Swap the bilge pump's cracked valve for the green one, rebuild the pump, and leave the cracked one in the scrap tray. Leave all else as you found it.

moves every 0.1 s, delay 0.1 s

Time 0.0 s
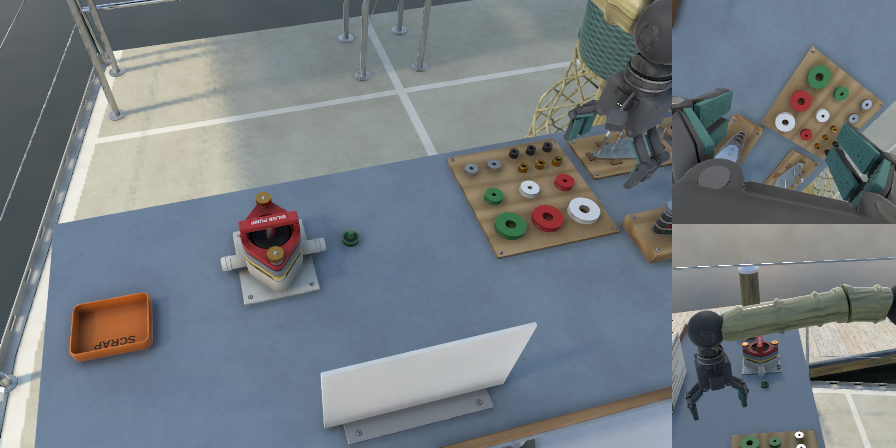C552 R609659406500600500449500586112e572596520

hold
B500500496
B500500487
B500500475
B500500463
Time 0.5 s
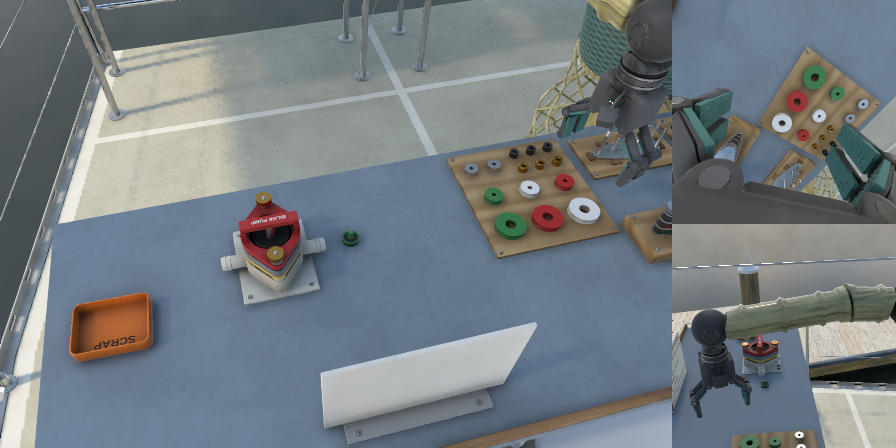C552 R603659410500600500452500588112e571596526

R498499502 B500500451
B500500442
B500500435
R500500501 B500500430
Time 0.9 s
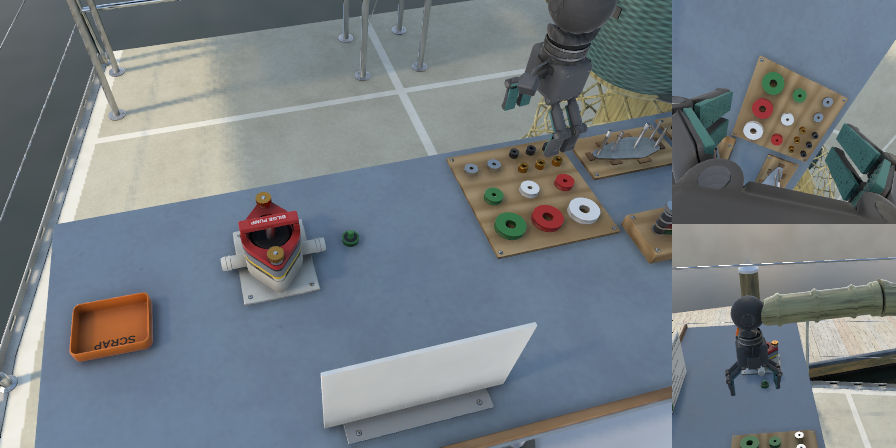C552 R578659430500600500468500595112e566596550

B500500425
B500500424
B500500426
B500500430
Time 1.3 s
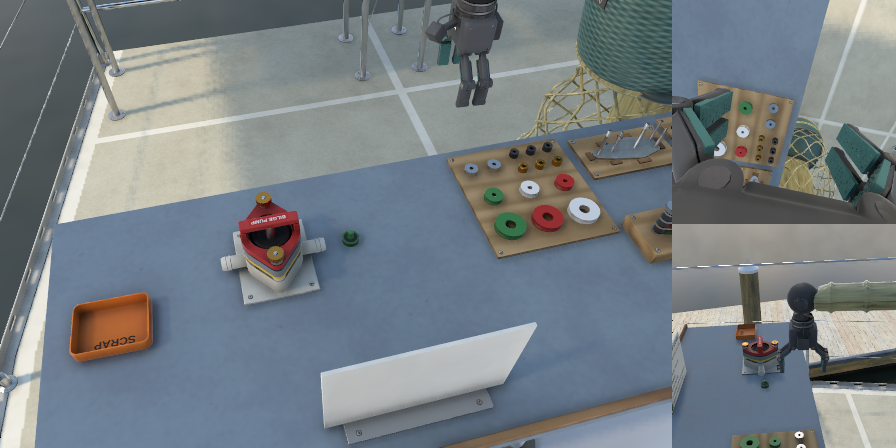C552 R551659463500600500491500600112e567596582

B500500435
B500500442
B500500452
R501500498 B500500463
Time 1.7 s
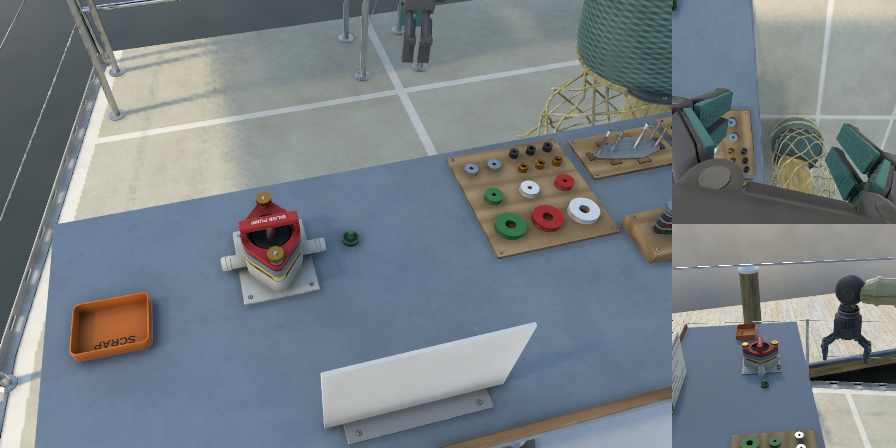C552 R536659492500600499508501600112e573596607

B500500475
B500500488
R501500498 B502500498
B505500501
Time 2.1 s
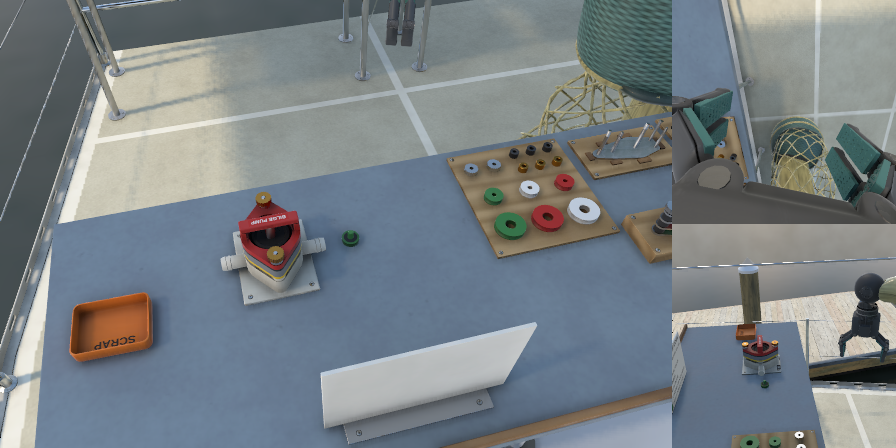C552 R533659499500600499513501599112e575596612

B510500501
B515500500
B520500500
B524500500
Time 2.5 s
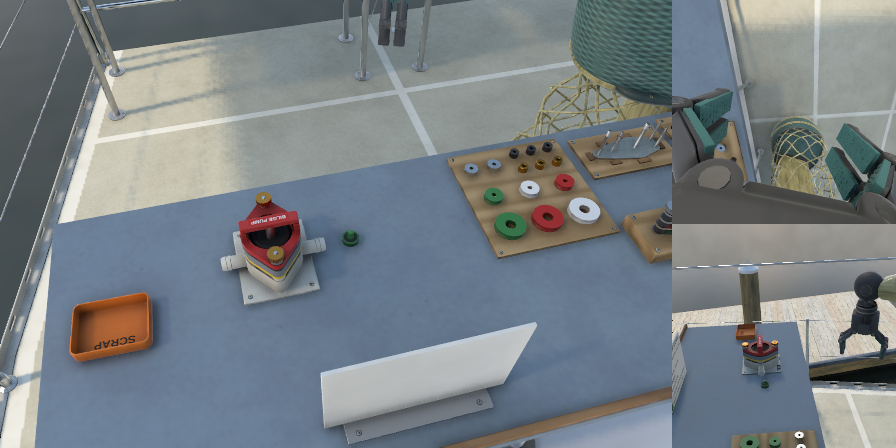C552 R527659500500600500513500599112e569596613

B529500501
B533500501
B537500500
B542500500
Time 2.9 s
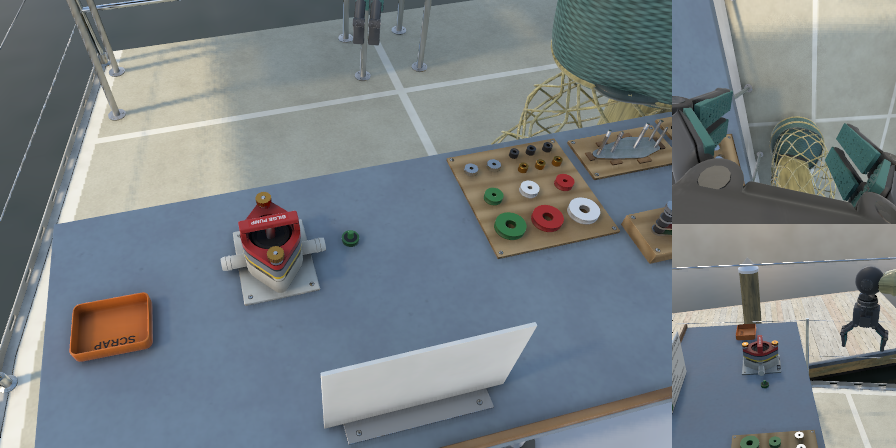C552 R513659501500600500513500599112e555596615

R499500500 B546500500
B549500500
B552500500
B555500500
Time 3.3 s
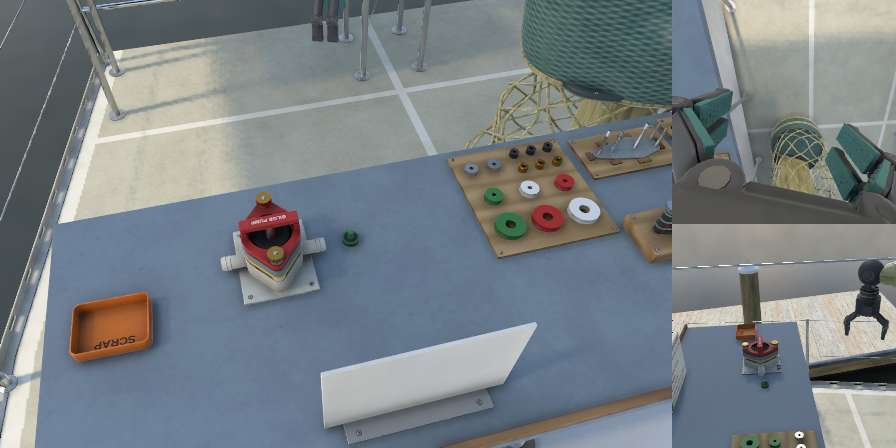C552 R492659504500600500513500599112e533596617

B559500500
B561500500
B564500500
B565500500
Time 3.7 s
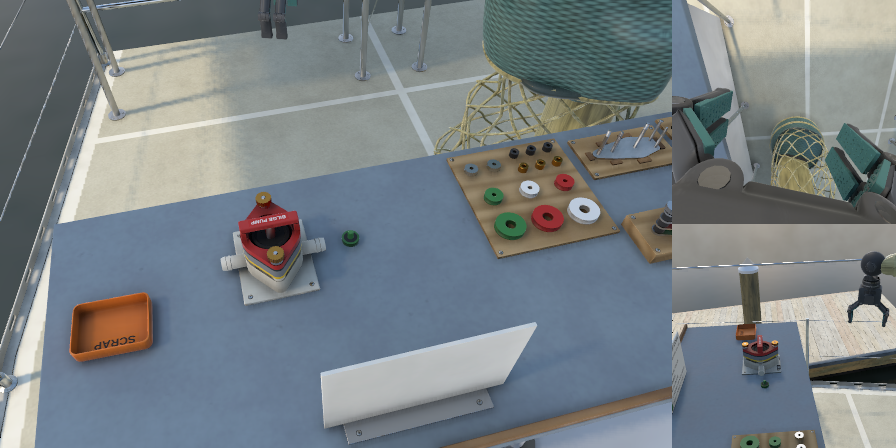C552 R465659507500600500513500599112e507596620

B566500500
B568500501
B569500501
B569500500
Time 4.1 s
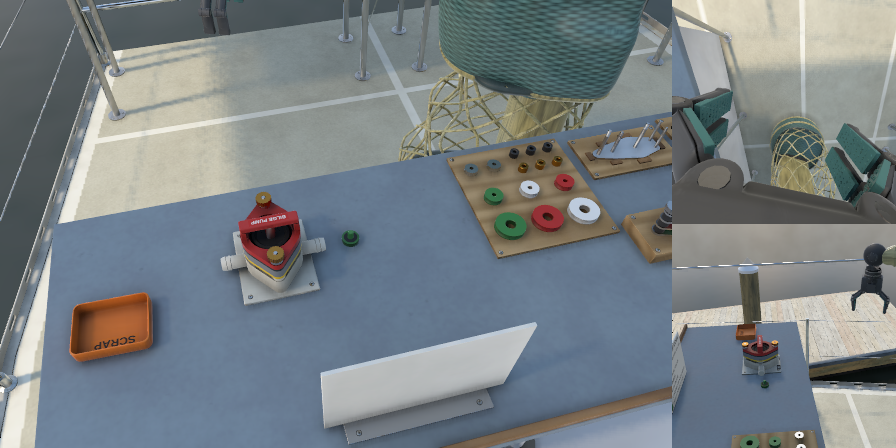C552 R435659511500600500513500599112e477596624

B570500500
B569500500
B569500500
B569500500
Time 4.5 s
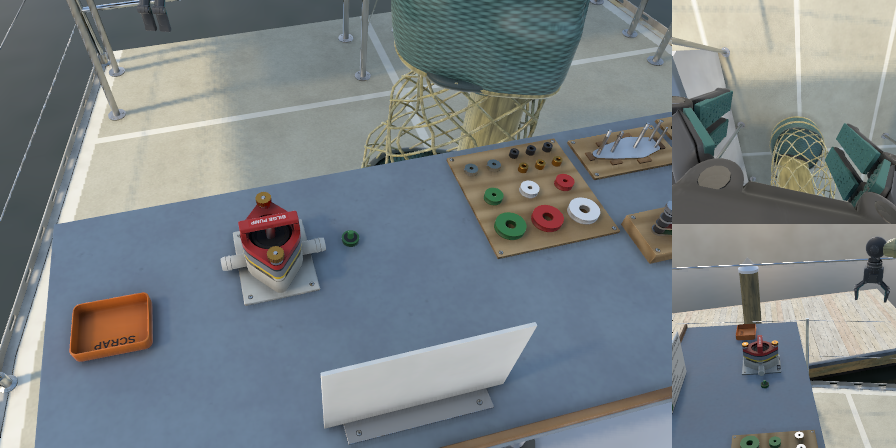C552 R405658514500600500513500599112e447596627

B567500500
B565500500
B564500500
B562500500
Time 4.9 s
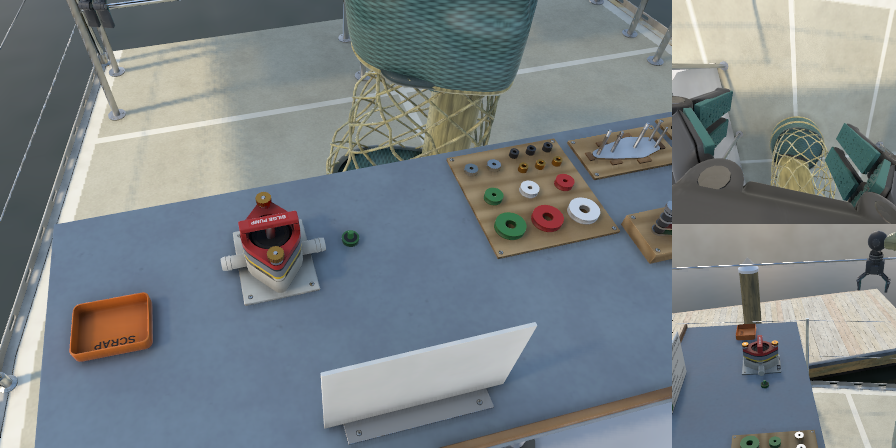C552 R376659518500600500513500599112e418596631

B558500500
B556500500
B554500501
B550500501
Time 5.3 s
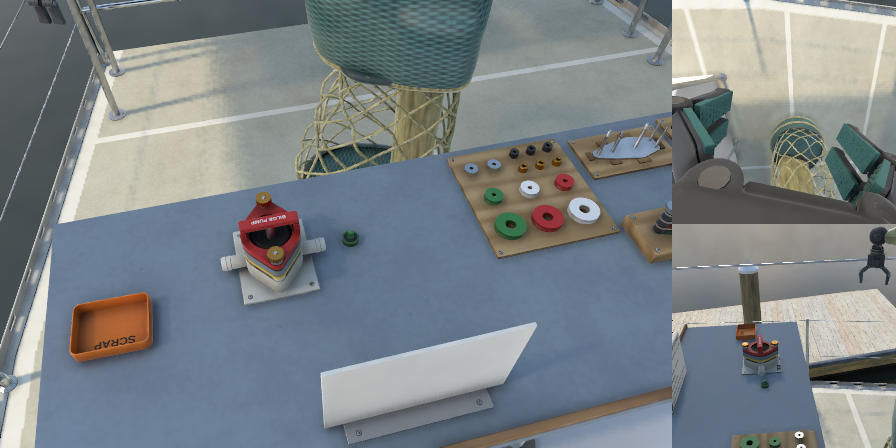C552 R352659521500600500513500599112e393596634

B547500500
B542500500
B538500500
B534500500
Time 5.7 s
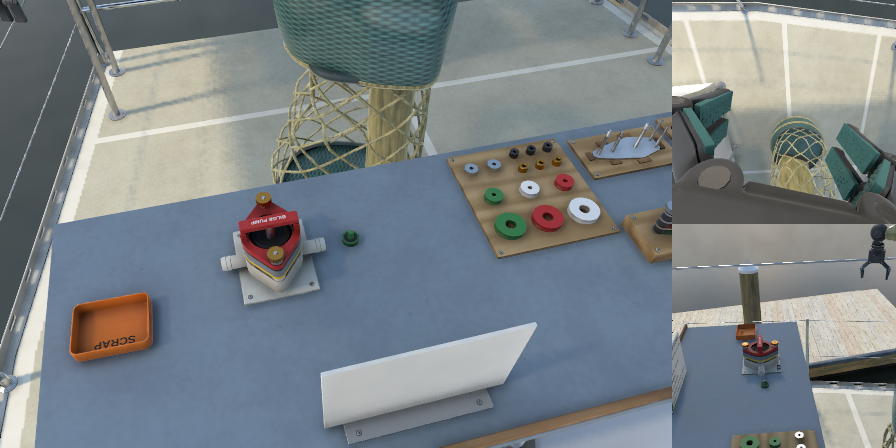C552 R333659523500600500513500599112e374596636

B530500500
B526500500
B521500500
B516500500
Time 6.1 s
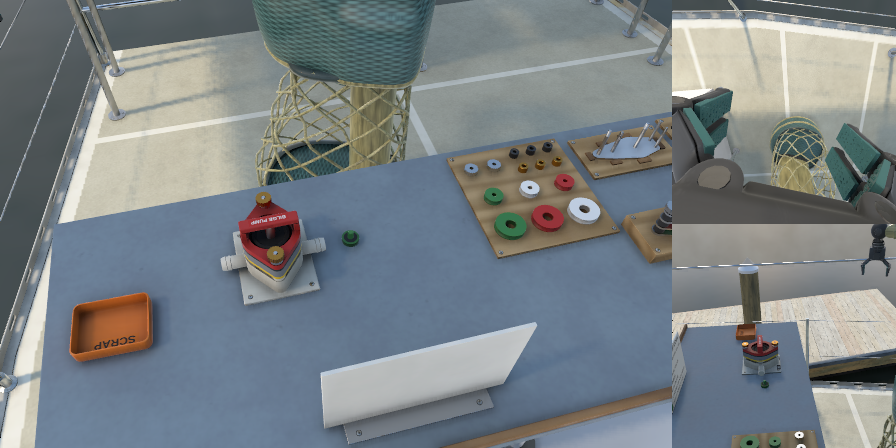C552 R321659524500600500513500599112e363596637

B511500500
B506500500
B502500501
B501500504
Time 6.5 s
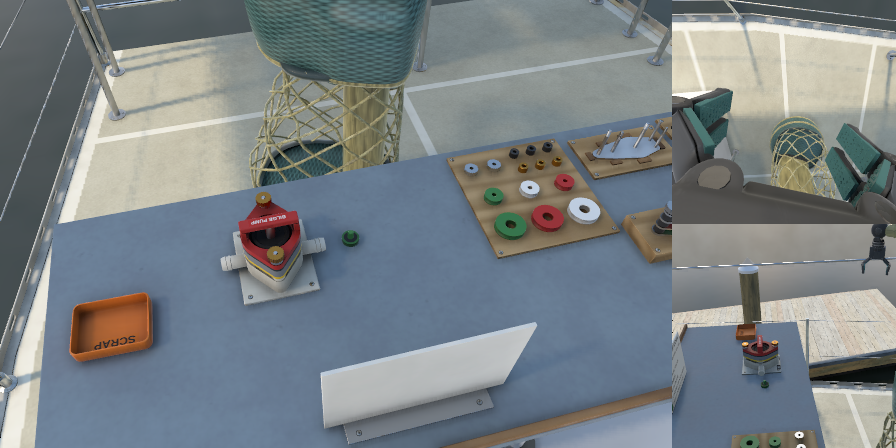C552 R318659525500600500513500599112e360596638

B501500510
B501500517
B502500523
R501500499 B503500528
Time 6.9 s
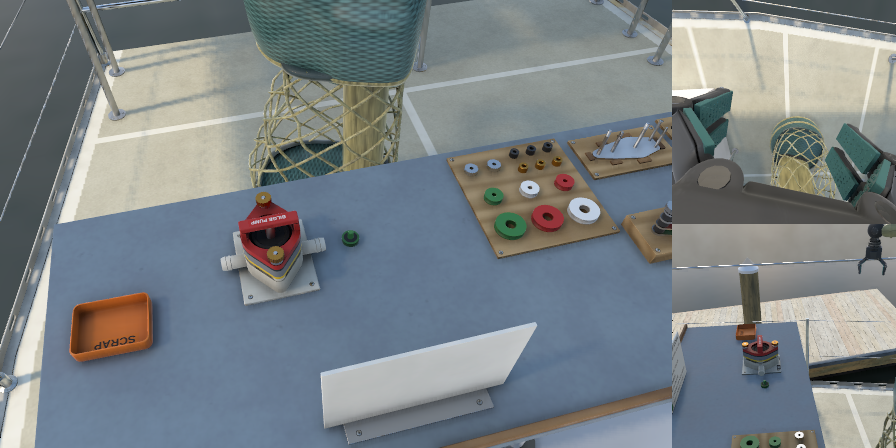C552 R321659517500600500508500600112e357596632

B503500534
R500500499 B504500540
B505500545
B505500550
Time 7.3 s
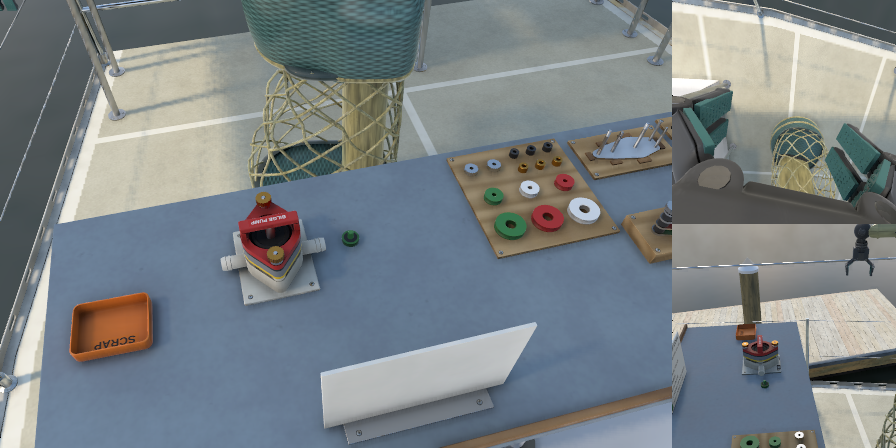C552 R329659497500600500496500600112e351596615

B506500555
R501500499 B506501560
B507501564
B507501567
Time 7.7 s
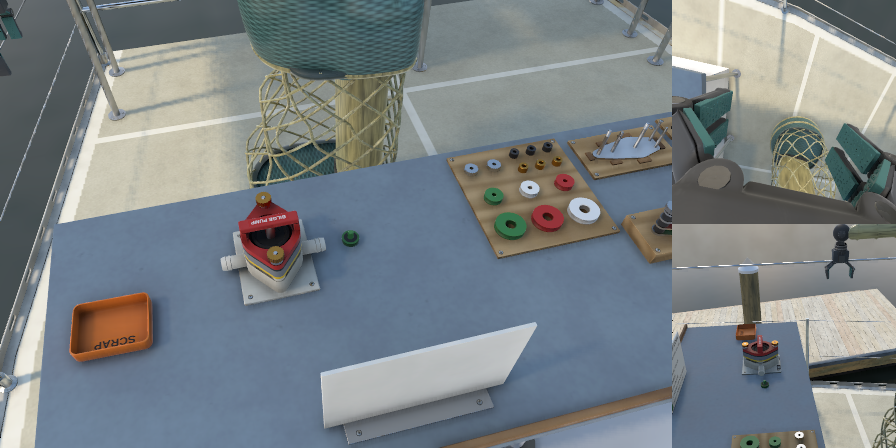C552 R345659469500600500478500598112e346596589

B507501571
B508501575
B508501577
R501500499 B508501579
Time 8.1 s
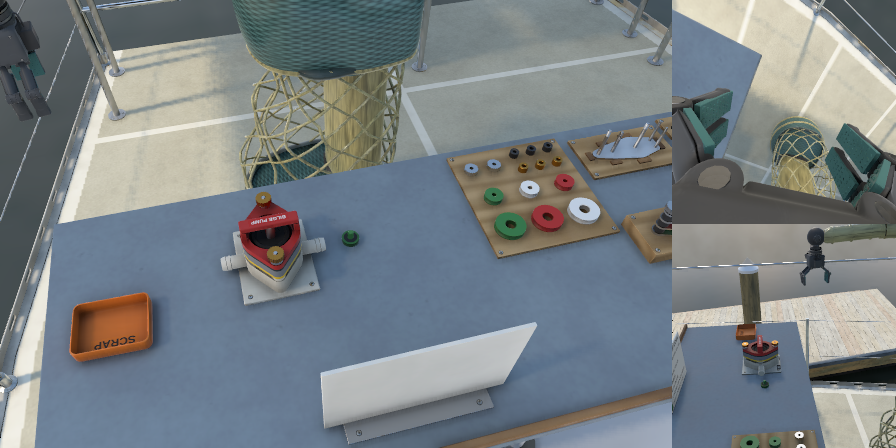C552 R372659439500600500457500590112e346596557

B509501581
B509501581
B509501583
B508501584
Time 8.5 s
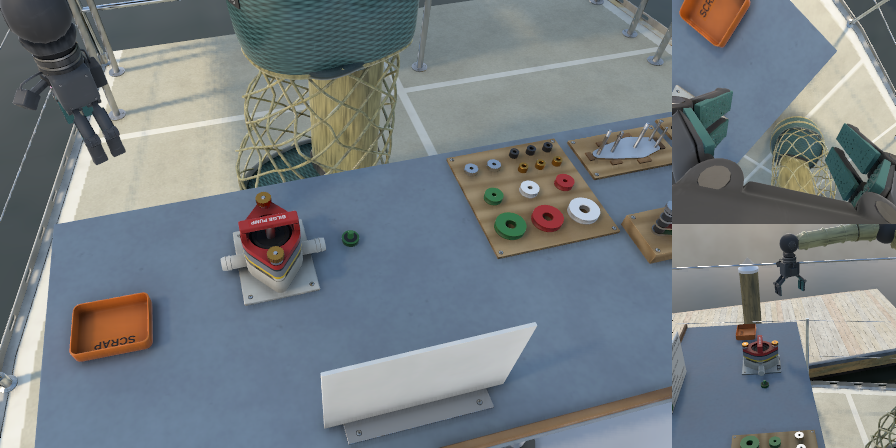C552 R410659414500600500436500576112e354596521

B508501585
B509501584
B509501583
B508501582
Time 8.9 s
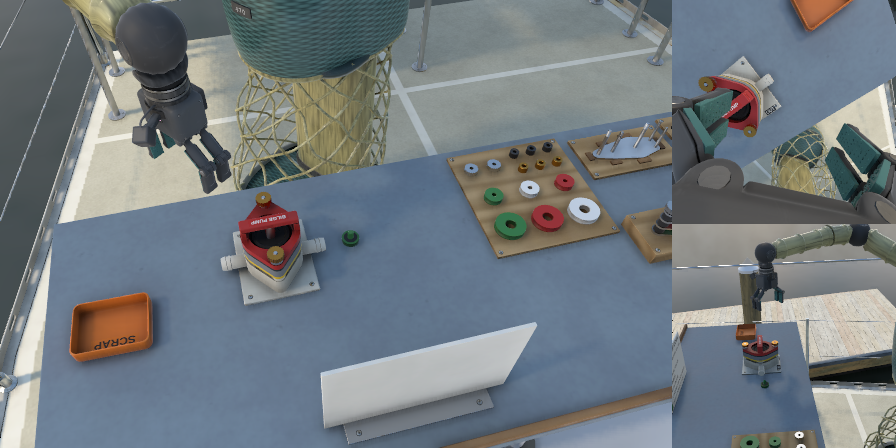C552 R453659399500600500418500557112e372596488

B508501581
B508501578
B508501576
B508501572
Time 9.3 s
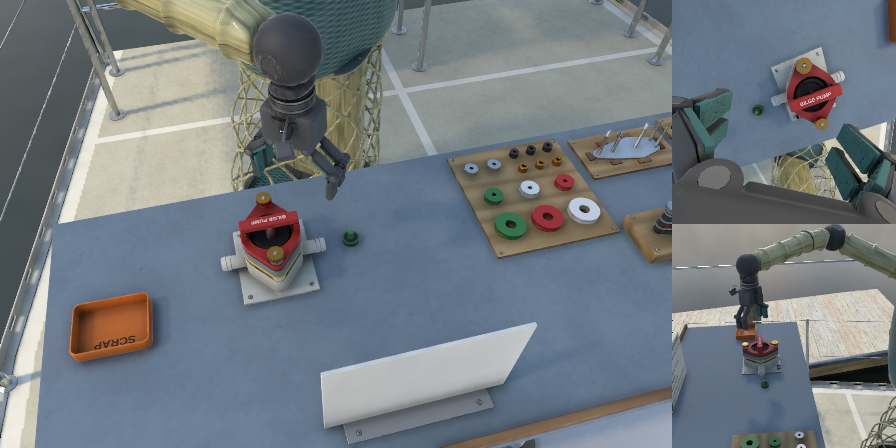C552 R496659396500600500407500536112e396596463

B507501570
B506501566
R499499501 B506501563
B506501558
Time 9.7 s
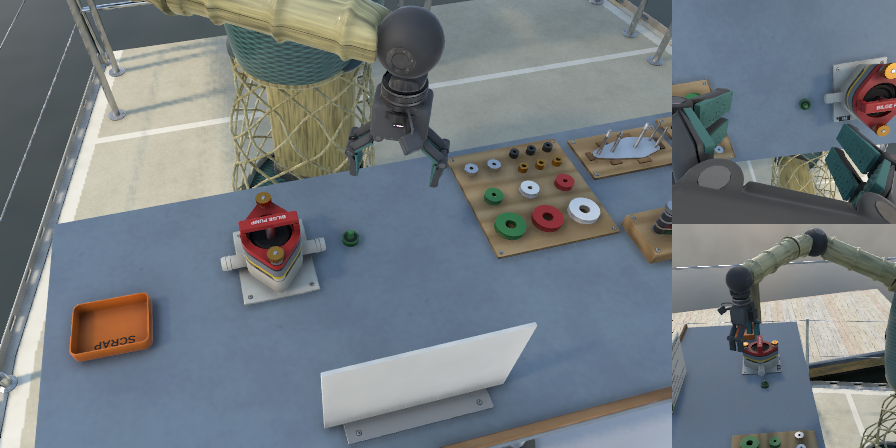C552 R532659401500600500401500516112e421596446

B506501553
B505501548
B504501543
R499500500 B503501538
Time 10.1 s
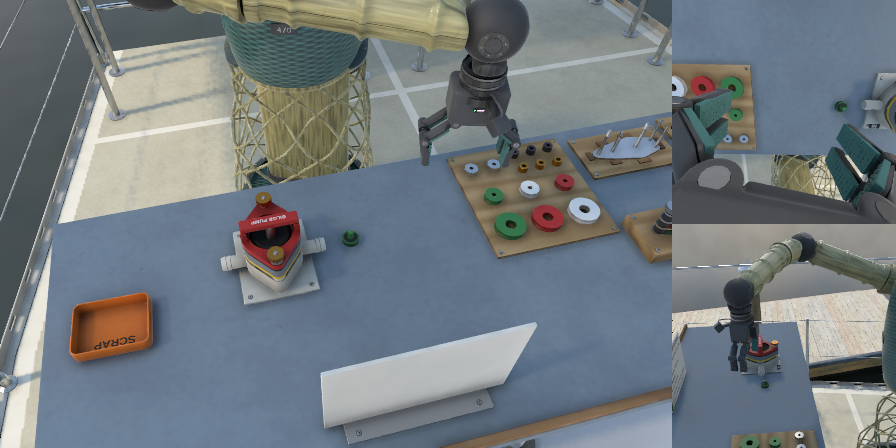C552 R558659409500600500400500501112e440596437

B503501533
B503501527
B502501520
B501501514
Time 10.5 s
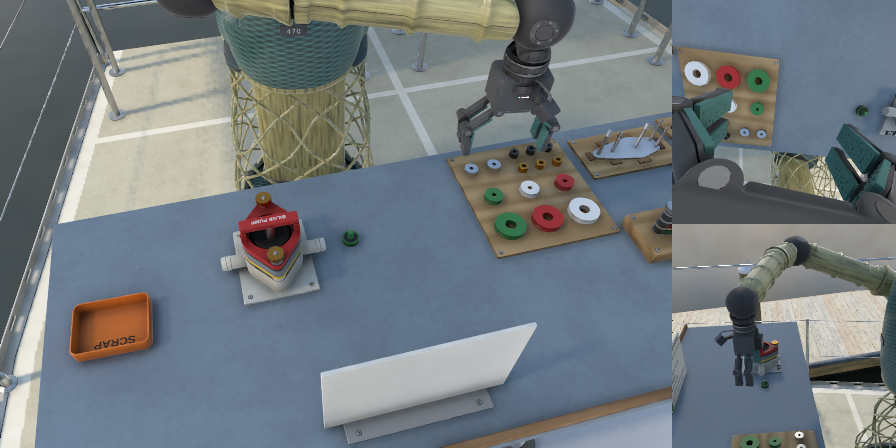C552 R571659415500600500400500493112e452596433

R498499500 B501501509
hold
hold
hold
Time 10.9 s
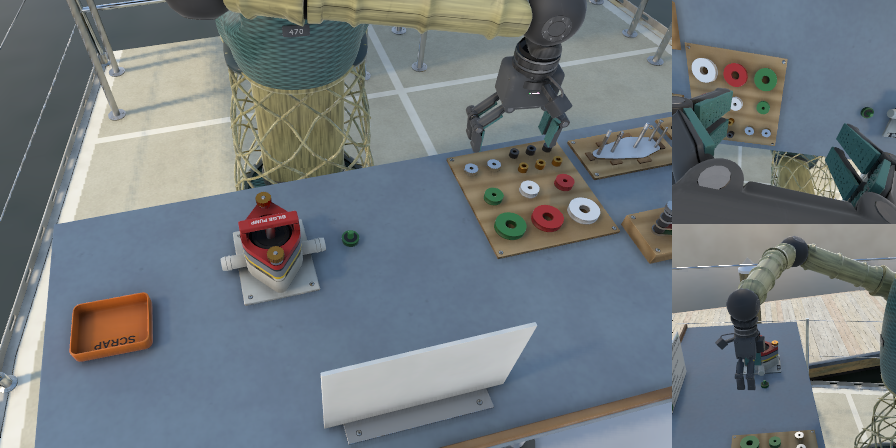C552 R573659416500600500400500491112e454596433

hold
hold
R500499500500502500500 B500500500
R499497500500507500500
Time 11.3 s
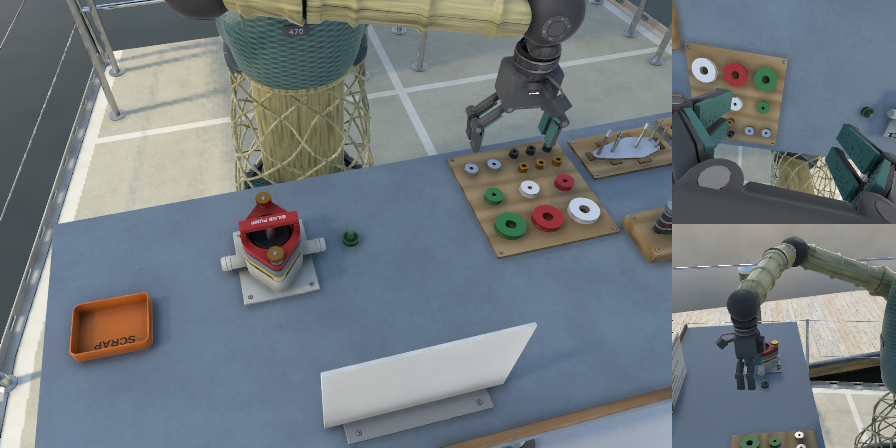C552 R573659417500600500400500492112e454596433

R497493500500516500500
R492489500500526500494
R481486500500537500500
R470484500500545500486
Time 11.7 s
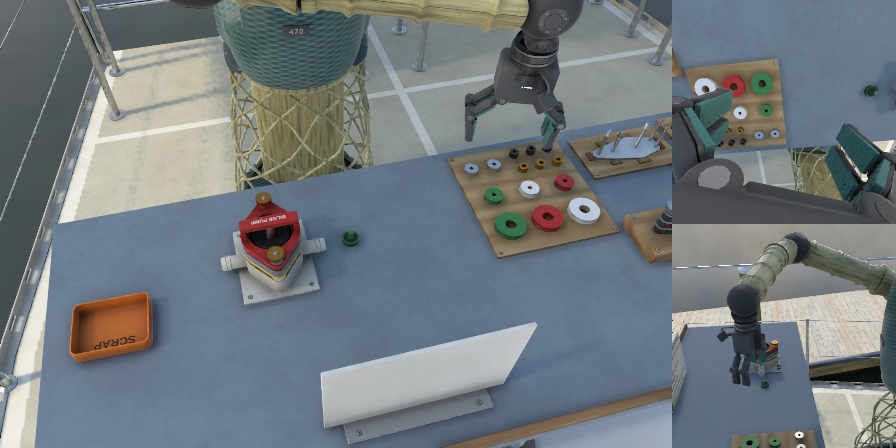C552 R569654416500600500405500531106e450590434

R458486500500549500500
R449490499500549500491e452468509
R444493499500546500500e448470511
R441495499501545500490e447473512
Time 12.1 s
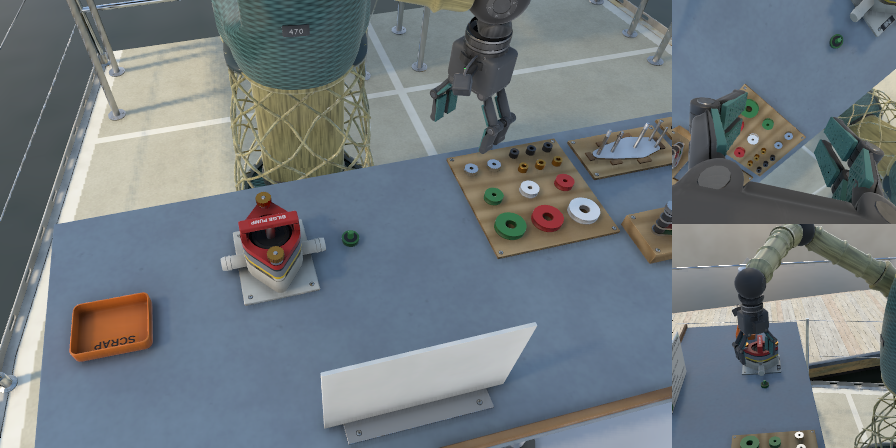C552 R548650416500600499449501586089e430576438

R440499499501543500500e448476514
R441501499501540500491e450478516
R441503499500539500500
R442504499500538501491
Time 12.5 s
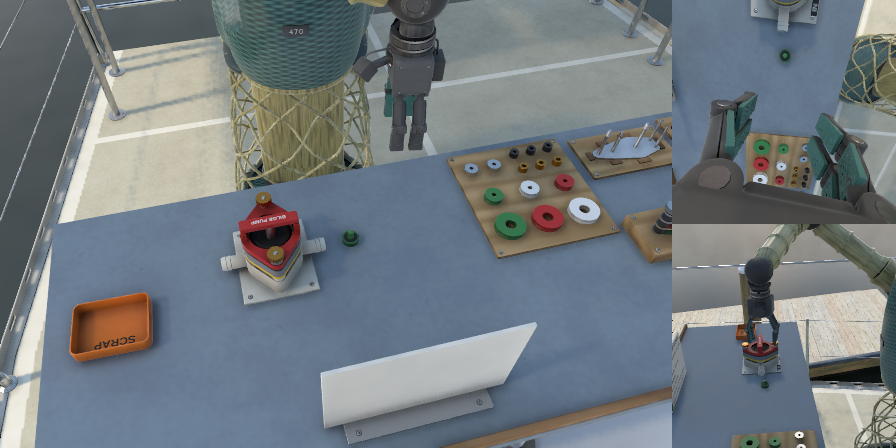C552 R522650416501600499510501599071e407566446

R442507499501539501500
R443509498501540500492
R443512499500541500500
R444514499500543501492
